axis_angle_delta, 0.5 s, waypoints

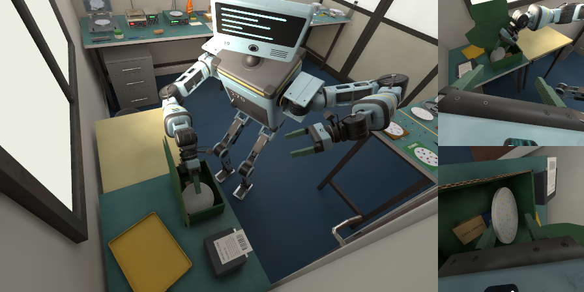R 619 152 88, 32 63 -70, 29 64 71, 58. L 333 347 286, 60 -64 -48, -80 -54 -28, 110. Base. Camera 908 445 828, -53 -39 -75, -66 74 9

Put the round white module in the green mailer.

right position: 0.3 0.6 -1.5; rotation: -0.91 0.42 0.00 4.0; gripper: 9.1
left position: 0.0 0.0 0.0
base: 0.0 0.0 0.0
